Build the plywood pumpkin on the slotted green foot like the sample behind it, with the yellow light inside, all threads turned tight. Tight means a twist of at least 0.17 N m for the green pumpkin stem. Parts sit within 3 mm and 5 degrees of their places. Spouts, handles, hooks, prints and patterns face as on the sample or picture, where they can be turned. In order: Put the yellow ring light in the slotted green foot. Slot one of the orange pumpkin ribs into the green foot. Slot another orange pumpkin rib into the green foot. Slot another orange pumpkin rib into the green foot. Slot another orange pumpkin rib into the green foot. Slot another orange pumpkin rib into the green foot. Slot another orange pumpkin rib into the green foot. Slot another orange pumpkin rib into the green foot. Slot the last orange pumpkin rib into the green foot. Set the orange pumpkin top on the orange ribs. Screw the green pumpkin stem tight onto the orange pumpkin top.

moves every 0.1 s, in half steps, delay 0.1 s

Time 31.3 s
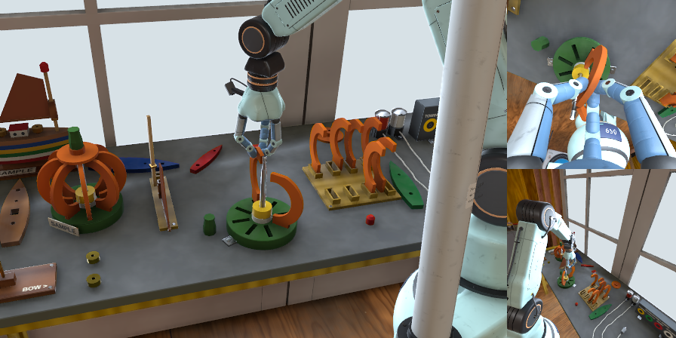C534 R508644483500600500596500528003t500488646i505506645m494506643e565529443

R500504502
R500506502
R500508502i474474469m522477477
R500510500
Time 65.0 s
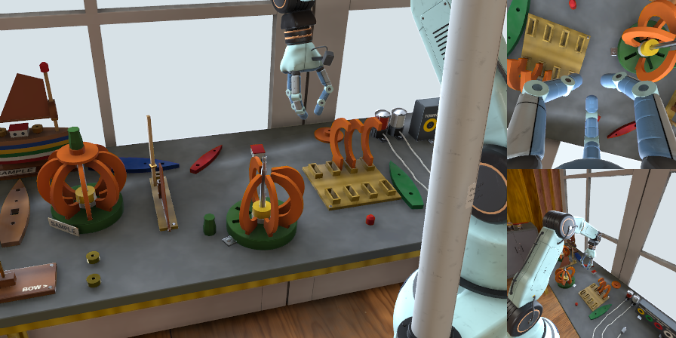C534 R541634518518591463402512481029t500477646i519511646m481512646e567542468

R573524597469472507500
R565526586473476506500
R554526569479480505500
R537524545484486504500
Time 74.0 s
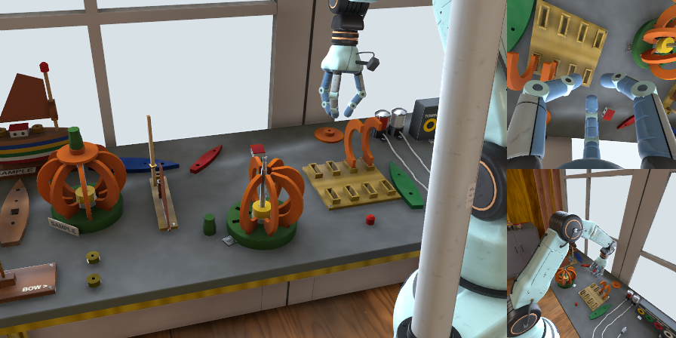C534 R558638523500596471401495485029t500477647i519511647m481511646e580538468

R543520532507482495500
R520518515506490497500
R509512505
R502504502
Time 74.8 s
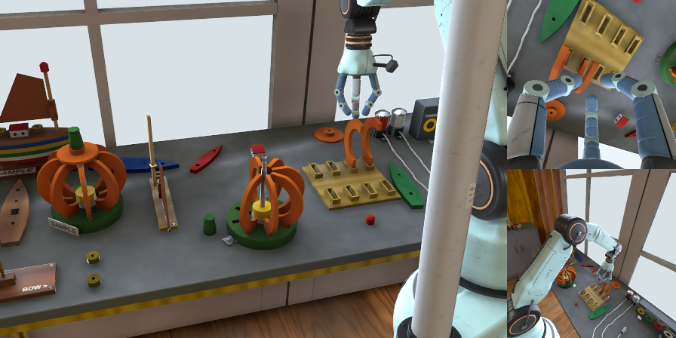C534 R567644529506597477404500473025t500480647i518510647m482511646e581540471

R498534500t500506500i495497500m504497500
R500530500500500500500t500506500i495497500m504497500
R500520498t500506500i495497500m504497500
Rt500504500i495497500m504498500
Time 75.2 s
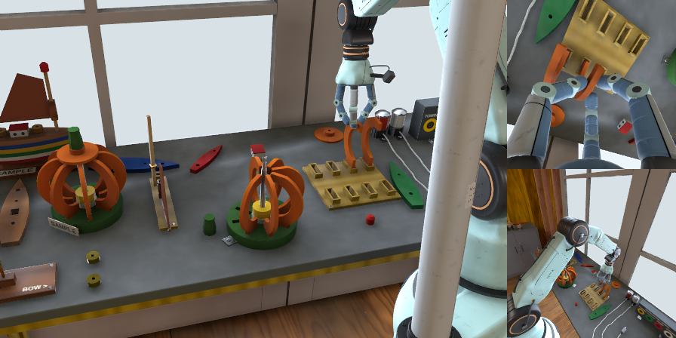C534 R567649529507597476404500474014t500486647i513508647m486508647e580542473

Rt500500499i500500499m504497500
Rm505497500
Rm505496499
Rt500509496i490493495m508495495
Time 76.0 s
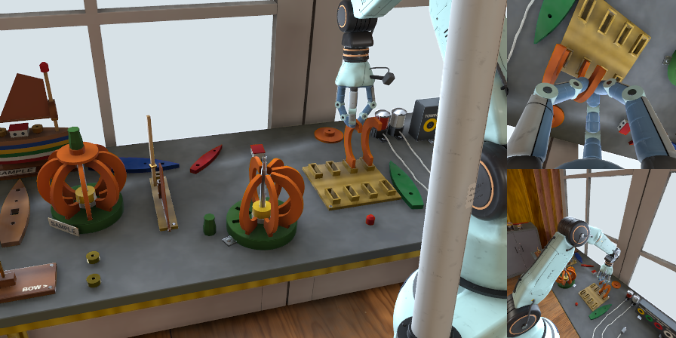C534 R567649529507597476404500474003t500488646i505507644m494506644e580542473

R498474500i472478471m529478469
R490464497500498500500t500531478m529478470
R475456492500496500500
R449450481500490500500
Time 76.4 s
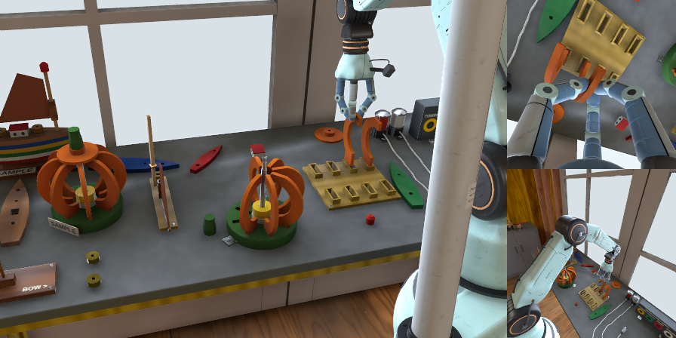C534 R563641528507597477404500471003t500488646i505507644m494506644e580539470

R423452469500484502500i473477471m528477470
R401462460500482502500
R390474455500480500500
R386486456500478500500
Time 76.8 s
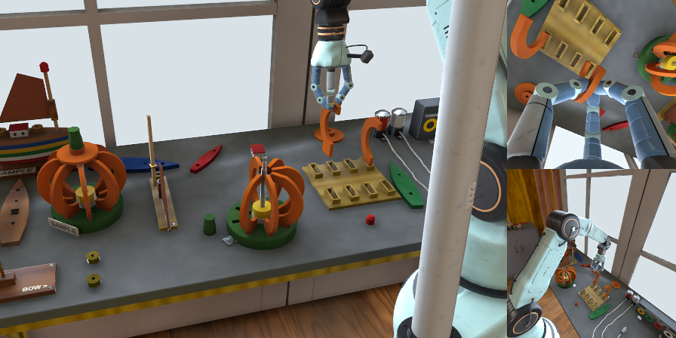C534 R541633519511597479409501458003t500488646i505507644m494506644e573537464

R385496458500478502500i473476471m527476470
R383502462500480502500
R381506463500478502500
R383508460500476502500t500532477i474476472m527476471
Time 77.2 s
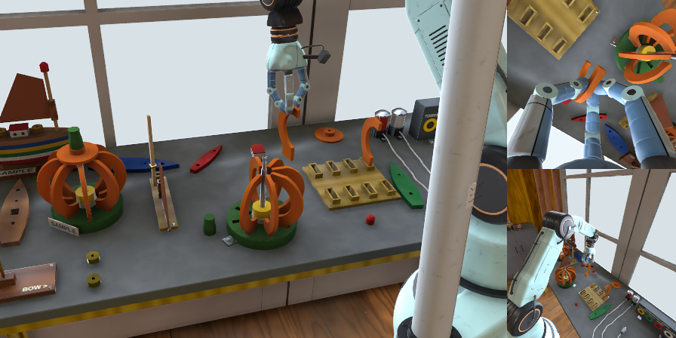C534 R516634511514597481418501443003t500488646i505506644m494506644e561541462

R386508454498474502500
R399508442498470500500
R412512424498466500500
R448518405500464500500i475476473m526476472
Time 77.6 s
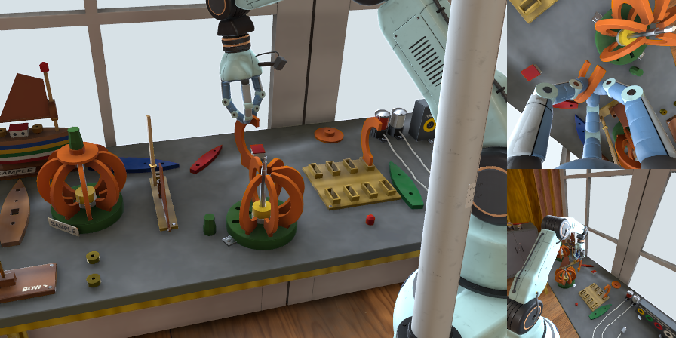C534 R497636500517597484431500428003t500488646i505506644m494506644e549547458

R485522393498464500500
R516524405498472500500
R530526427498480500500
R524524454498488500500i476475473m525475472
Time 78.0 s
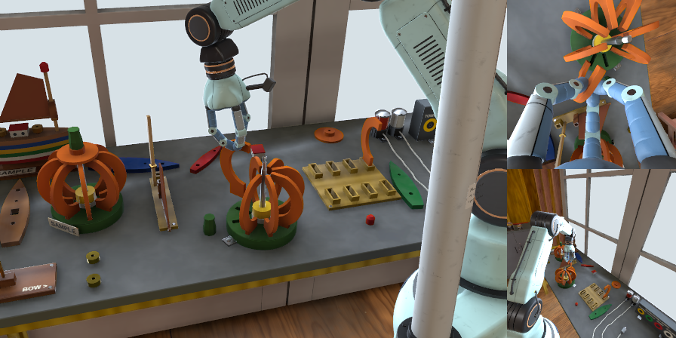C534 R497641480521597487448500414003t500488646i505506644m494506644e550540449

R513520478
R505512493
hold
Rt500532476i477475474m524475473
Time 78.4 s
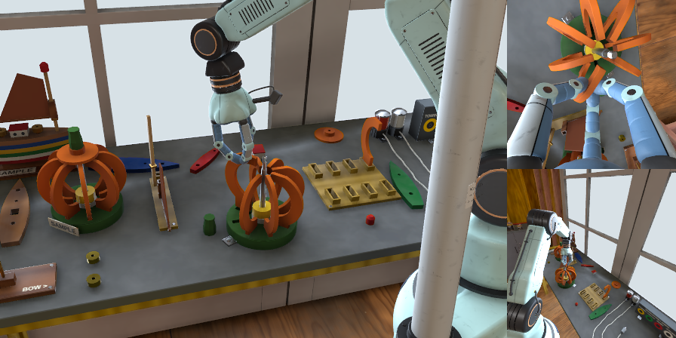C534 R499644477521597487450499413003t500488646i505506644m494506644e550539448

R500500500
R500500500500498500500
R500504500500496500500
R500506500500494500500
R500508500i478474475m523475474
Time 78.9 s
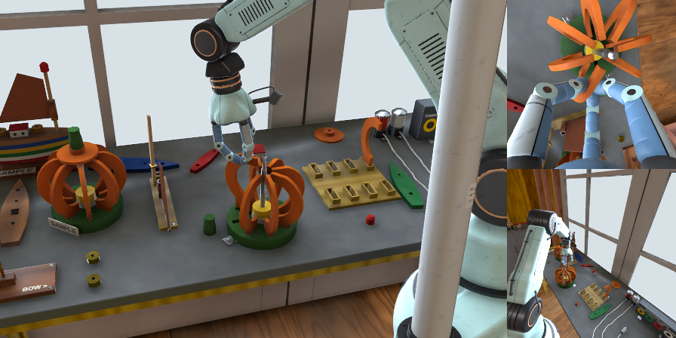C534 R499645477522597488452499412003t500488646i505506644m494506644e550540448

R500510500
R500512500
R500510500
R502510500t499533476i479474476m522474475
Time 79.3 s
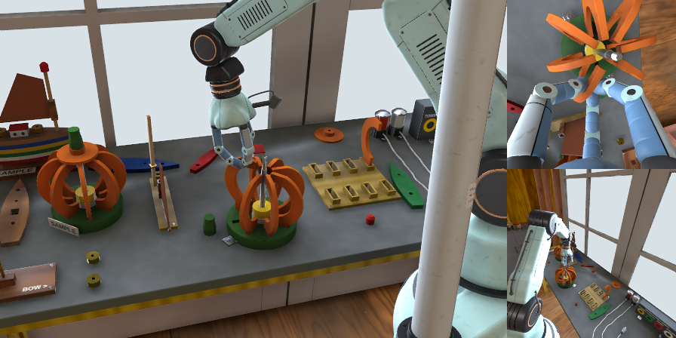C534 R499647477522597488453499412003t500487646i505506644m494506644e549540448

R502512500
R500512500
R500510500
R500510500
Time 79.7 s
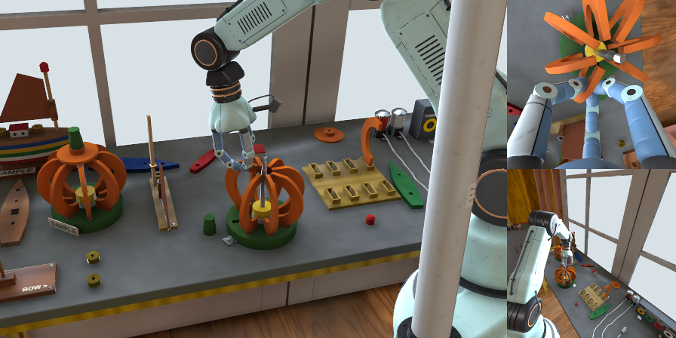C534 R499649477522597488453499412003t500487646i505506644m494505644e548541449

R500512500t499533475i480474476m521474475
hold
R500500500
Ri481473477m520474476
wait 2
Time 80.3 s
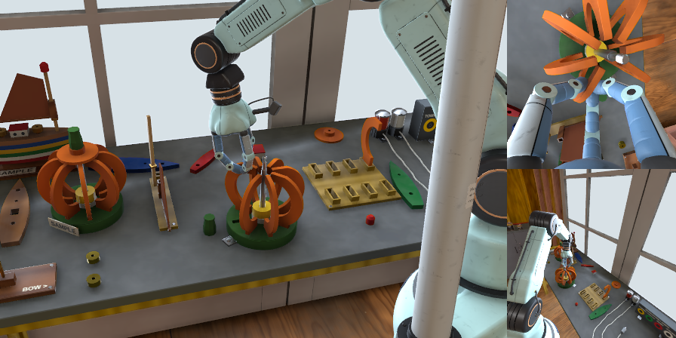C534 R499650477522597488453499412005t500486646i506506644m494506645e548541449

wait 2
Rt499528481i483478482m518478481
Rt500512494i493492495m507492495
R500502498t500499500i501500500m499500500
Rt500497500i502501500m498501500
Rt500496500i504502500m496502500
R500502500t500494500i509504501m491504501
Rt500493500i512504502m489505501
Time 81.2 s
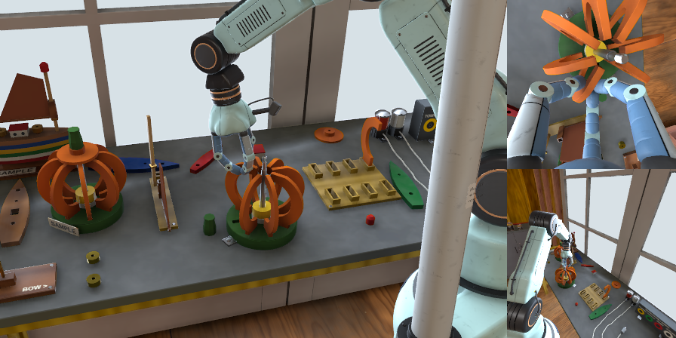C534 R499650477522597488453499412014t500481646i510508644m490508645e548542449

Rt500497500i508503502m492503501
Ri504501501m496501501
Rt500502500
Rt500501500
R500500502
hold
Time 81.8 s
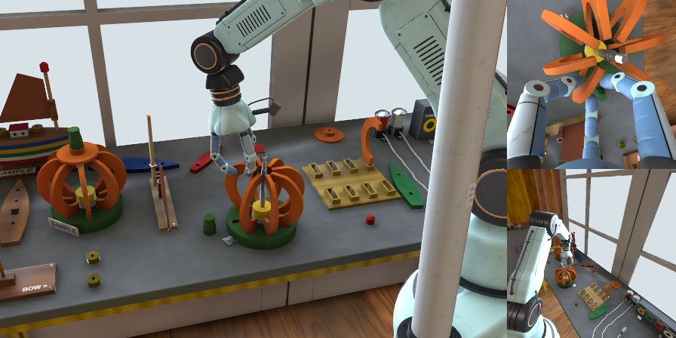C534 R499650477522597488453499412026t500479646i518510646m482511646e548542449

R500500500
hold
R500498500
R498488500
R494476503t500499500i502501500m499501500
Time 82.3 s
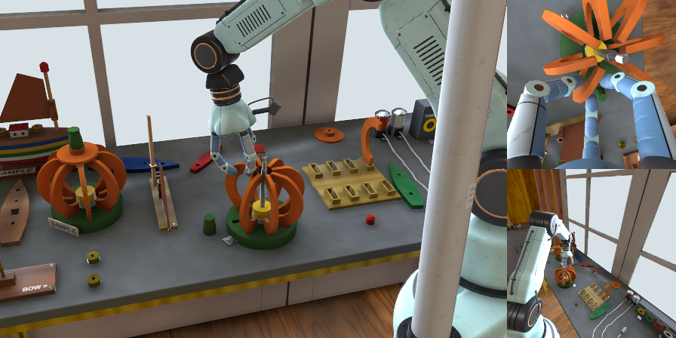C534 R499649477522597488453499412026t500479646i518510646m482511646e548541449

R497464508500502500500
R505458518498508500500t500499500
R524452537494518499500
R545450556492526497500
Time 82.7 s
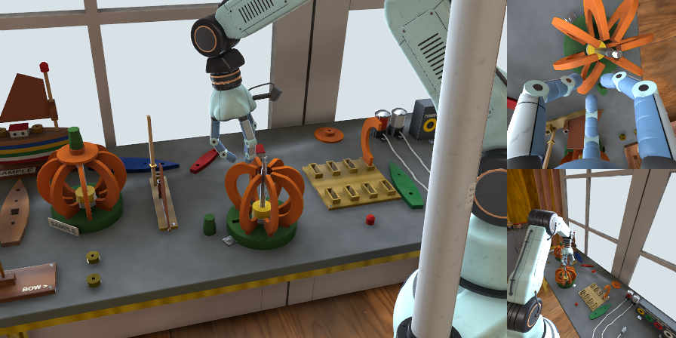C534 R502639483521596483445497417029t500478646i520511646m481511646e552539449

R567460571489530495500
R584474575489532495500
R592486574489530494500
R596492575489528494500
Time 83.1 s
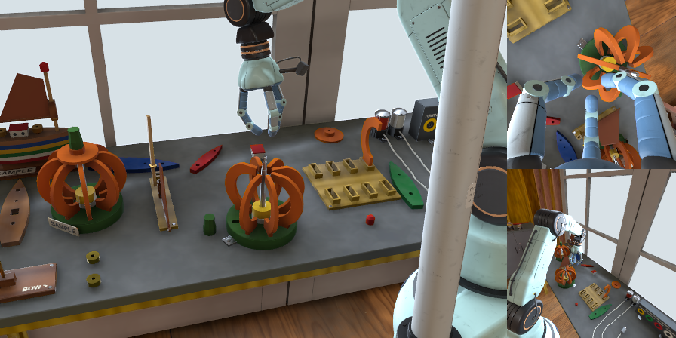C534 R517634496519594472429493430029t500478646i520511646m481511646e560538457

R596498577489528492500
R594500577491526491500
R594502575491524491500
R593506573491524491500
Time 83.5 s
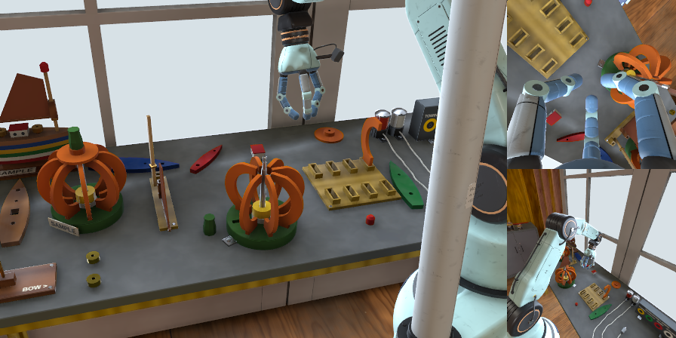C534 R541633514516590460415492448029t500478646i520511646m481511646e567542468

R593510571492522489500
R597512573492522489500
R597516571492520489500
R597520569492520489500
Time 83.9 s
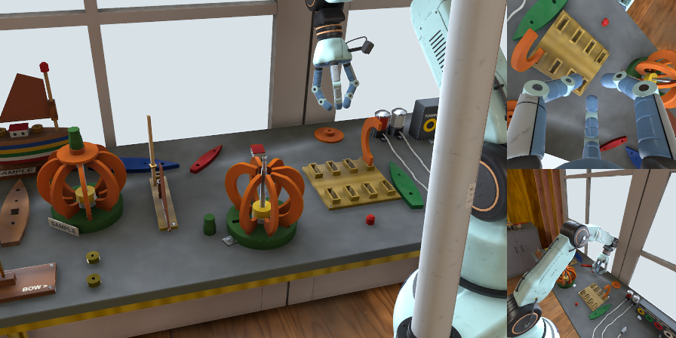C534 R562636529516586451407496463029t500478646i520511646m481511646e575551480

R586520560493518491500
R574520550493514493500
R552520535495508495500
R525518519499504496500
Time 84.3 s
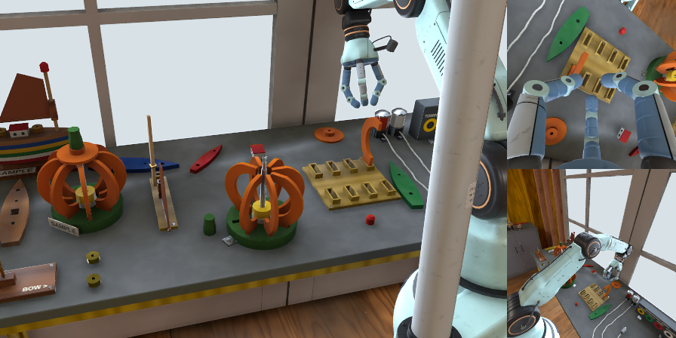C534 R575640538514583446404498472029t500478646i520511646m481511646e581562490

R509510507
hold
hold
hold
R498516498500500498500
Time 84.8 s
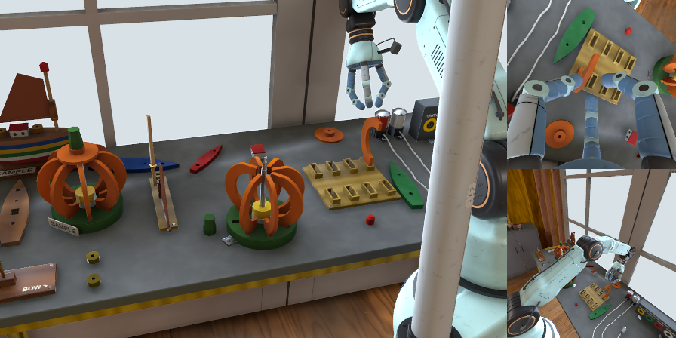C534 R577641539515583446404500473029t500478646i520511646m481511646e582563491

R498530498t500505500i497498500m504497500
R500542500
R502546500498502500500t500505500i497498500m504497500
R500544500t500505500i496498500m504497500
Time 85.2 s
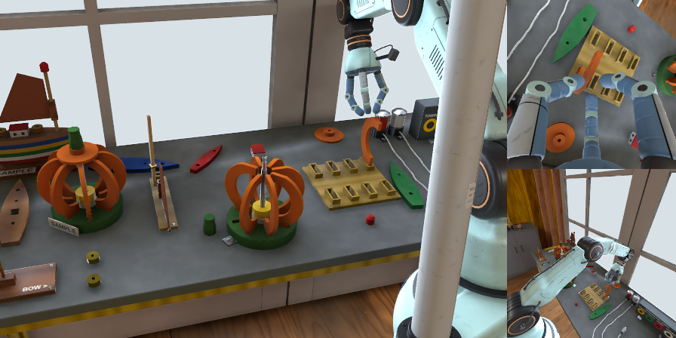C534 R576648539515583446404500473022t500482646i517510646m484509647e581566493

R500534500500500500500t500505500m504498500
R500520500t500505500i496498500m504498500
Rt500499500i496498500m499500500
Ri496497500m499500500
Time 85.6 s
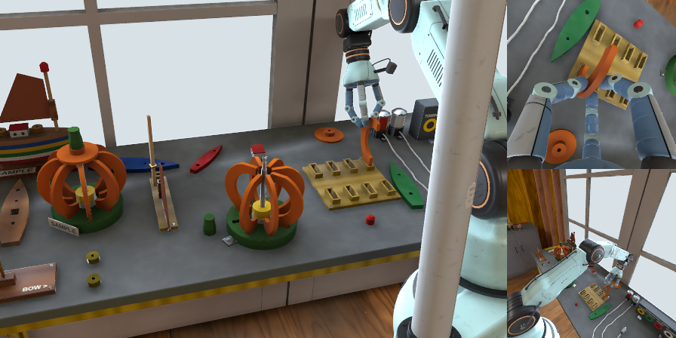C534 R576654539515582445404500473014t500486647i514509647m488508647e581569494

Ri496497500
Ri496497500m499500500
Ri495496500
Ri495496499
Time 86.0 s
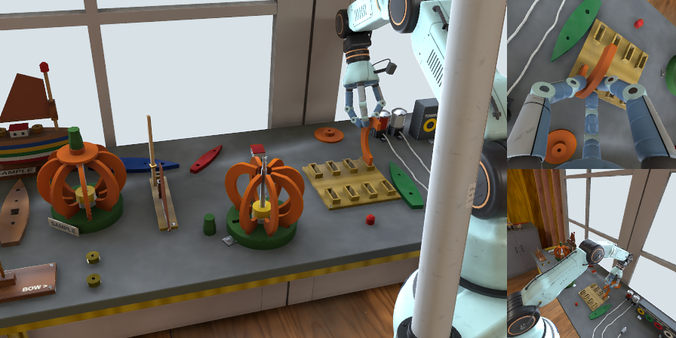C534 R577654539515582446404500473013t500484647i510506648m486508647e581569494

Ri494496499
Rt500509496i490493493m509494495
Rt500521489i476485481m524486484
Rt500531479i467479466m534480470
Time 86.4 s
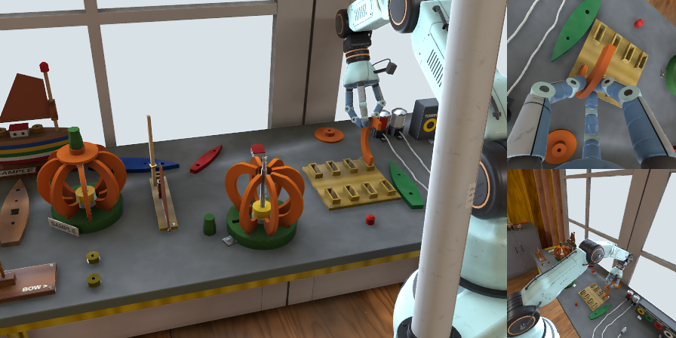C534 R577654539515582446404500473004t500486646i504505646m493505644e581569494

Rt500532478i468478465
R498500500i468477466
Ri470477468m529481472
hold
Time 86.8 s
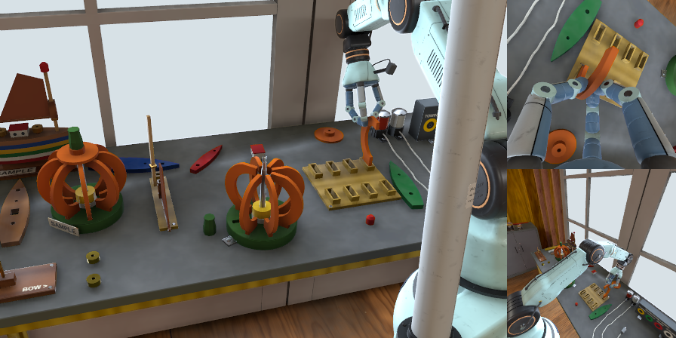C534 R576654539515582446404500473002t500487645i503505645m494505643e581569494

R500498500i468478465
R500488500t500530479
R500476498m529481471
R495466495502496502500
R486460488503492504500
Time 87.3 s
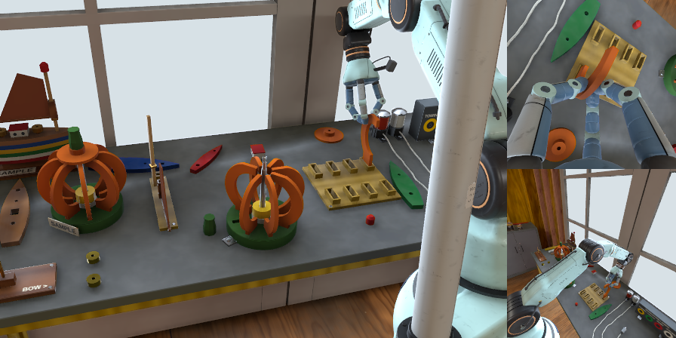C534 R576649538515583446404500472002t500487645i504505645m494505643e581566493

R467452470505482505500
R451448455507474507500
R433440441509468509500
R424436434509466509500
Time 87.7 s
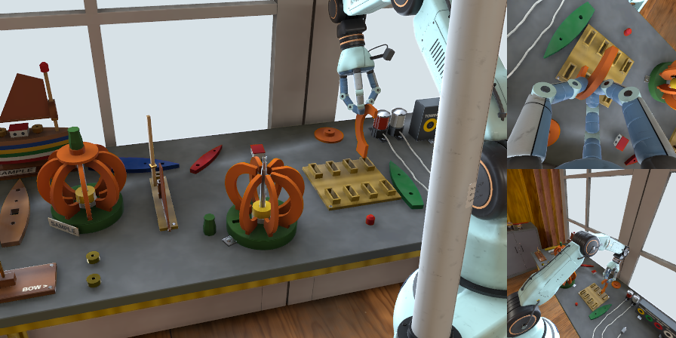C534 R568640531519586452409497459002t500487645i504505645m494505643e576552482

R418436433507464507500
R416440433507466507500
R414444434505468505500
R414448436505470503500
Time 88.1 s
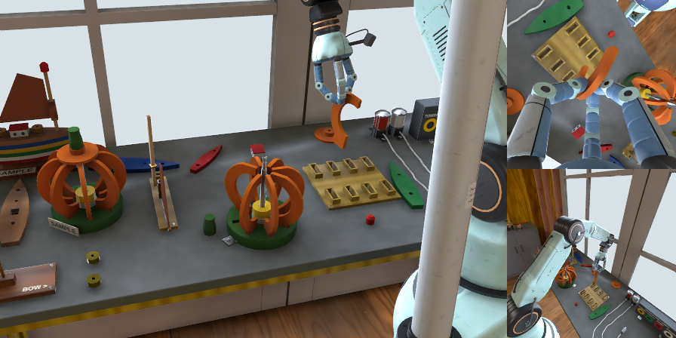C534 R550627517526590464423497437002t500487645i504505645m494505643e570539466

R412452434503472504500
R411454432503472504500
R411458430502472502500
R409462428502472500500
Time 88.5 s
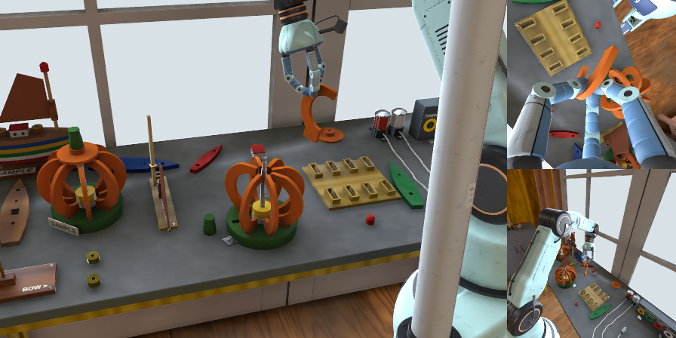C534 R531616503531591473439498421002t500487645i504505645m494505643e564535455

R411468428502472500500
R408474426502470502500
R410484424502468500500
R410496422502466498500
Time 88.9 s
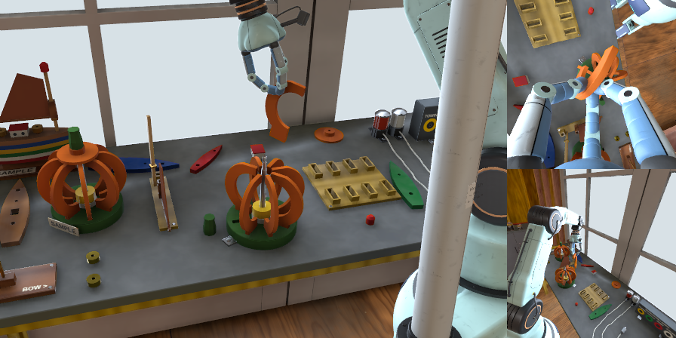C534 R511610488536592483458500409002t500487645i504505645m494505643e556536447

R414514420501462496500
R420534419501456494500
R437562428501452490500
R457588444498450488500
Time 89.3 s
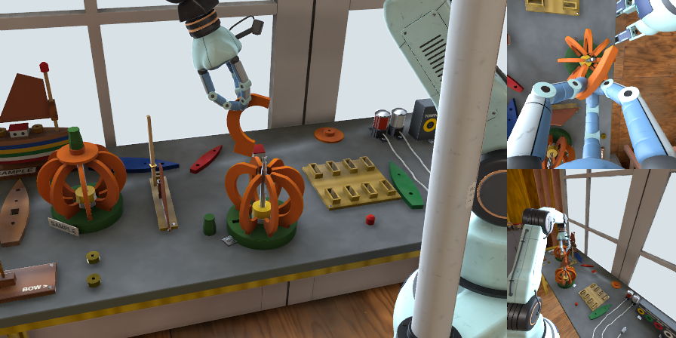C534 R492617470545589499493503400002t500487645i504505645m494505643e543542440

R481606464498454488500
R502610484498458488500
R514600498497468490500
R517580506497478494500
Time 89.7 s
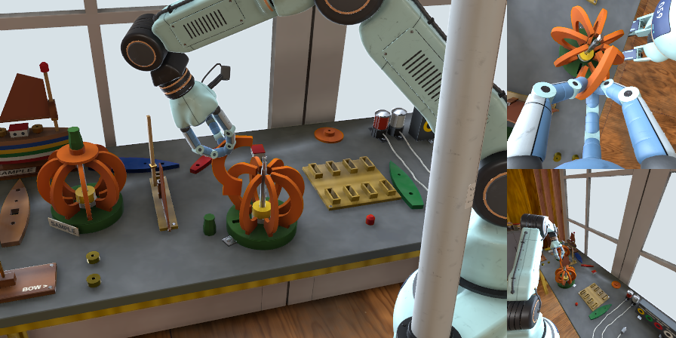C534 R491639465552585512524500403002t500487645i504505645m494505643e534549438

R513558506499488496500
R508534503500494498500
R504516501
hold
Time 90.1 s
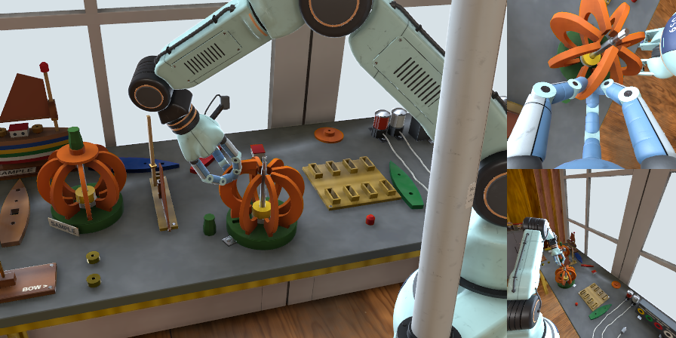C534 R493648466553584515530499405002t500487645i504505645m494505643e532551438

hold
hold
R502500498
R503504495
R503506495
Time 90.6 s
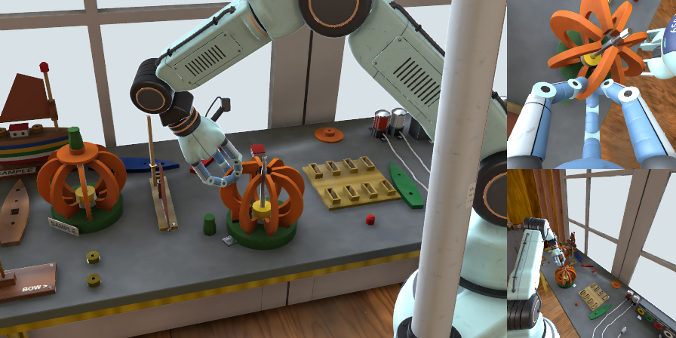C534 R493649466552584515530499405002t500487645i504505645m494505643e532551438

R502508498
R500510500
R498512502500498498500
R496512503
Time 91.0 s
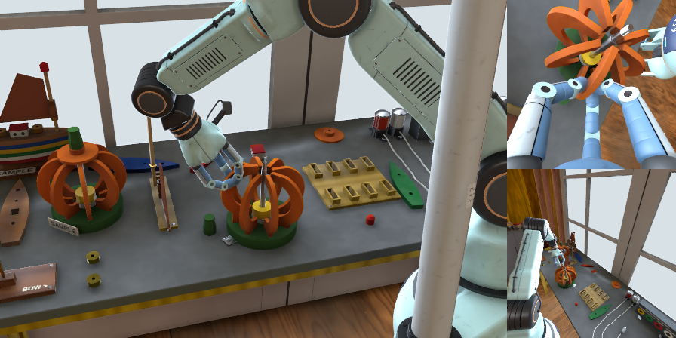C534 R493650466553584515530499405002t500487645i504505645m494505643e531552438

R496512501500500498500
R498512500
R498512500500500498500
R500512500
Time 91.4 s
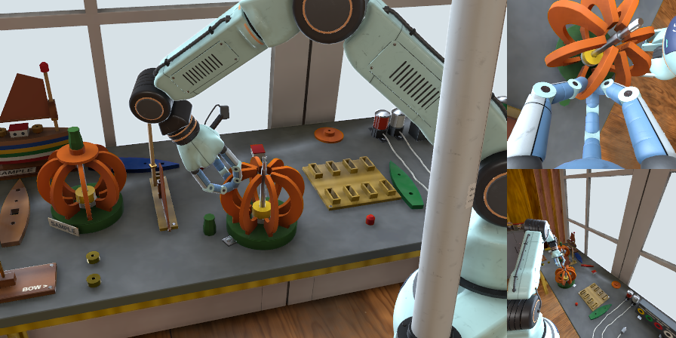C534 R493653466554583515530498405002t500487645i504505645m494505643e530554438

R500512500
R500508500
R500504500
hold
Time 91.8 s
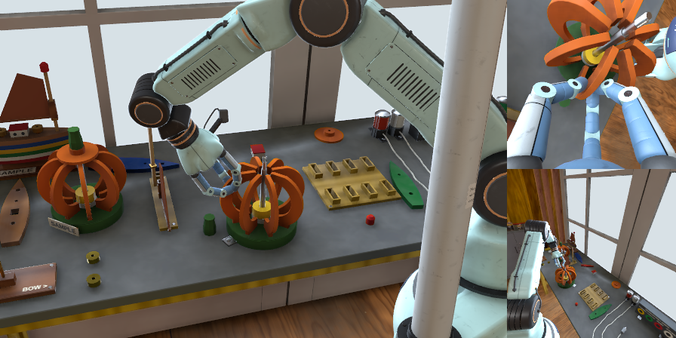C534 R493654466554583515530498405002t500487645i504505645m494505643e529555439

hold
R500502500t500516491i481487485m516489488
R500500500t500499500i499500500m501500500
Rt500498500i502501500m498501500
Rt500497500i503502500m497502500
Rt500493500i511506500m493504501
Rt500491500i512505500m491504502
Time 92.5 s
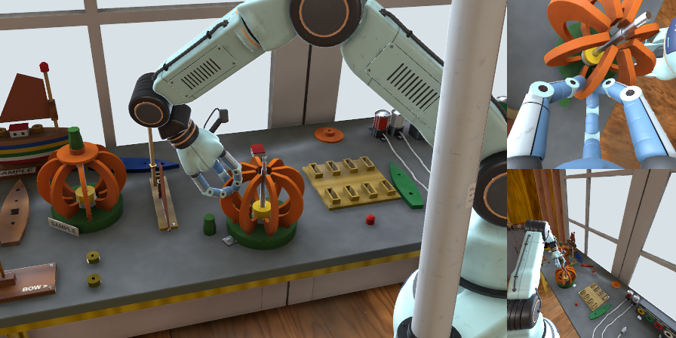C534 R493654466554583515530498405009t500483646i507507646m492507643e529555439

Rt500494501m491503503
Rt500499501i506501501m494502502
R500498500m496501501
R493488497t500502500
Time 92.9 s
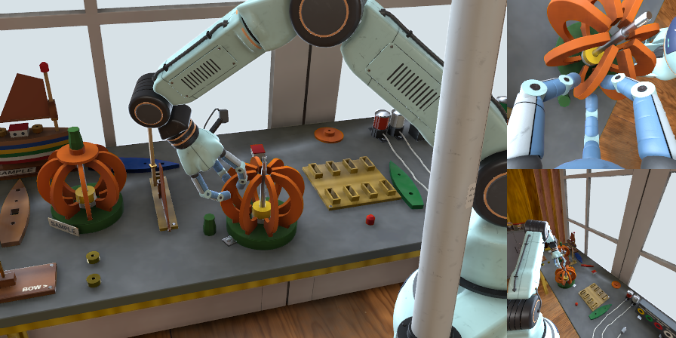C534 R493654466554583515530498405028t500477647i518511646m482511646e529555439

R485474496t500495500i506503500m494503500
R480456505503504504500t500492500i508504500m492505500
R483444521503510508500
R504442554506518515500
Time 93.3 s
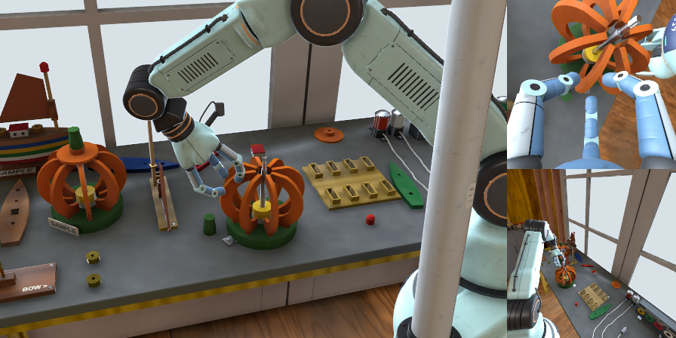C534 R490647466553584515528499404040t500471647i524514647m476514646e531553438

R525450587509524521500
R546472607509526523500
R558500607507524521500
R564518606507522519500
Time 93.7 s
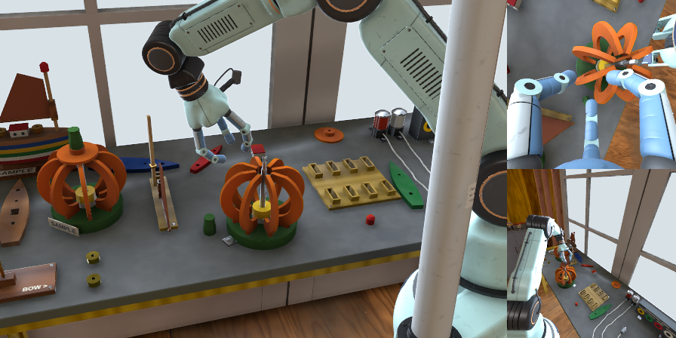C534 R496639485542590512511508401046t500469647i526515647m473516646e542545447

R566528604507522517500
R567536601504520516500
R569538601504520516500
R569534599504522516500
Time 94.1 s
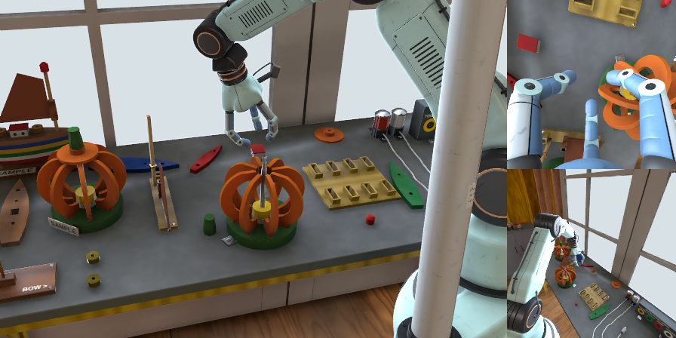C534 R512647510531595508491512401046t500469647i526515647m473516646e551544457

R569530599504522516500
R569530601504522516500
R570528603502522516500
R569528601500522516500
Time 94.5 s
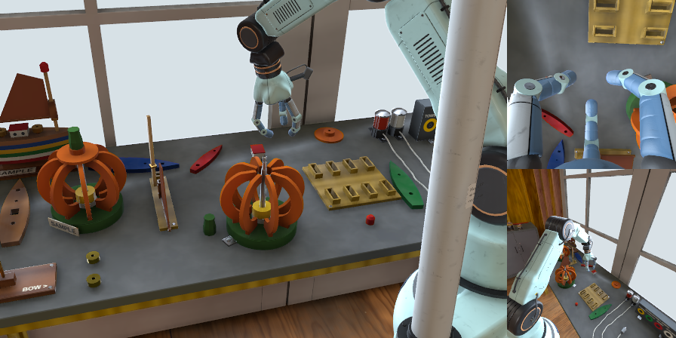C534 R526653529522597506475512404046t500469647i526515647m473516646e559548469

R571528601502522516500
R573530601502522516500
R575530598500522514500
R575532596498522514500
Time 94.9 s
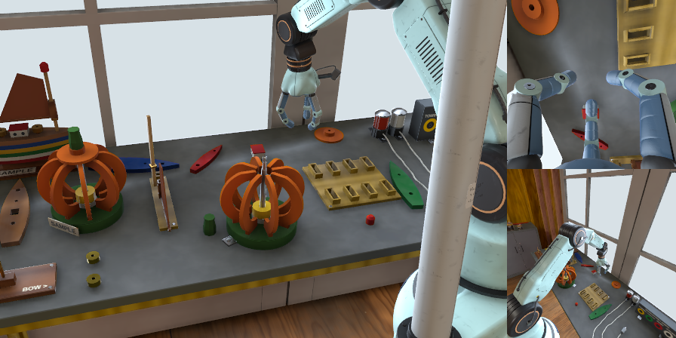C534 R543660553510599503456507410046t500469647i526515647m473516646e567556481

R573536597500522514500
R567536585500520512500
R559536570499516510500
R539530547499510506500
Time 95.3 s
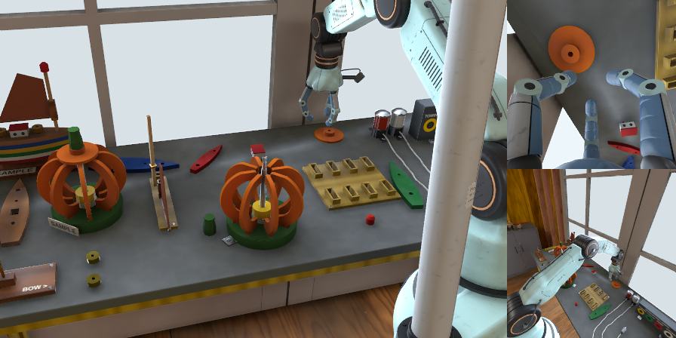C534 R558667571501600500443501418046t500469647i526515647m473516646e576570494

R520522525500504502500
R505512509
hold
hold
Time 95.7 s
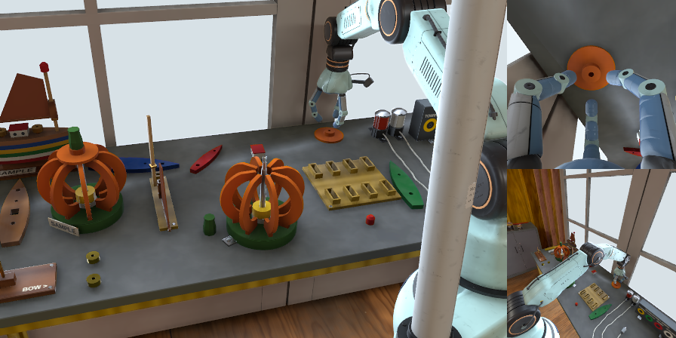C534 R560670574500600500442500419046t500469647i526515647m473516646e578575496

hold
R500510500500502500500
R500522502
R500532502
